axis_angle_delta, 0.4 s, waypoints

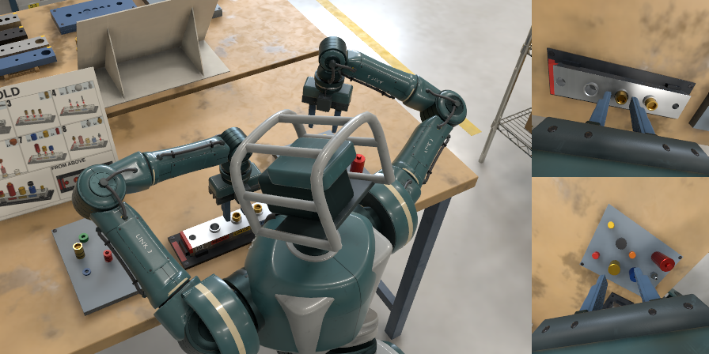R 341 -341 146, 0 0 -100, -83 -55 0, 48. L 303 -36 68, 0 0 -100, -19 -98 0, 34. Base. Camera -429 535 1138, 52 -47 -72, -64 -76 3

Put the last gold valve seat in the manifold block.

right position: 0.0 0.0 0.0
left position: 2.8 6.0 3.2; rotation: -0.26 -0.18 0.95 0.1
base: 0.0 0.0 0.0
